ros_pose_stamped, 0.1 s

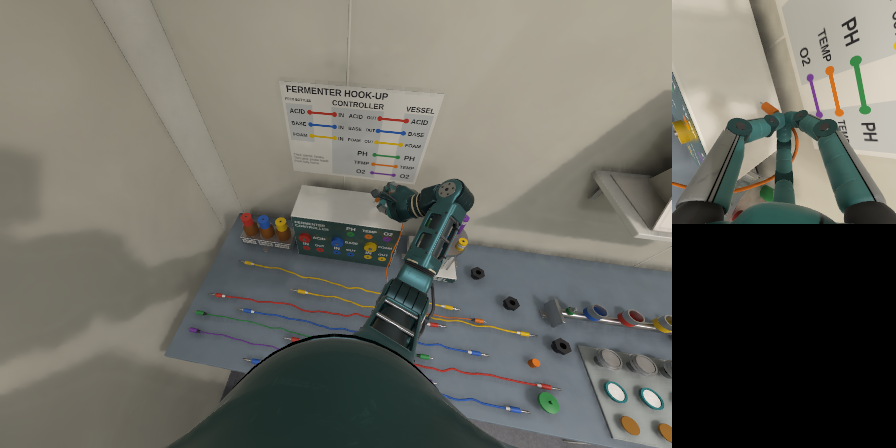R 648 -159 316, 82 22 -54, 47 -78 40, 0, tips 0 -6 151, 6 3 153, -6 3 152. Base. Camera 105 -1 875, 61 -1 -79, -1 -100 0
pose: {position: {x: 0.6481, y: -0.1592, z: 0.3160}, orientation: {x: 0.814, y: 0.325, z: 0.479, w: 0.057}}
gripper: {position: 0.0000}
thumb: {thumb_x: 0.0000, thumb_y: -0.0058, thumb_z: 0.1512}
index: {index_x: 0.0058, index_y: 0.0034, index_z: 0.1526}
middle: {middle_x: -0.0058, middle_y: 0.0034, middle_z: 0.1520}
base: {forward: 0.0000, left: 0.0000, turn_left: 0.000}

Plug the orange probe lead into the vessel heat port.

pose: {position: {x: 0.6582, y: -0.2002, z: 0.3199}, orientation: {x: 0.788, y: 0.385, z: 0.468, w: 0.107}}
gripper: {position: 0.0229}
thumb: {thumb_x: 0.0000, thumb_y: 0.0127, thumb_z: 0.1394}
index: {index_x: -0.0211, index_y: -0.0123, index_z: 0.1305}
middle: {middle_x: 0.0192, middle_y: -0.0110, middle_z: 0.1313}
